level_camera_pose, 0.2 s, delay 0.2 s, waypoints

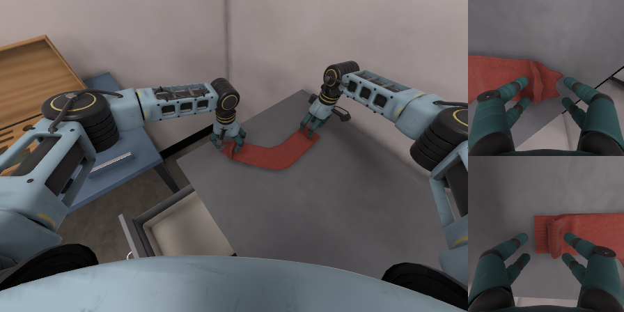R 301 541 463, 0 100 0, -75 0 -67, 52, tips 18 -34 131, 19 34 131, -19 34 131, -19 -34 131. L -20 549 389, 3 100 -1, -97 3 23, 52, tips 19 34 131, 19 -34 131, -19 -34 131, -19 34 131. Base. Head 3 58. Camera 786, 0 85 52, 100 0 0
R575635366500600500425500433052t500500500i500500500m500500500r500500500 L495637347503600499403503523052t500500500i500500500m500500500r500500500 B500500500 E500500

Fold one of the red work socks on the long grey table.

R575635366500600500425500433053t500499500i500501500r500499500 L496640347505600499403505524052t500501500 E500499
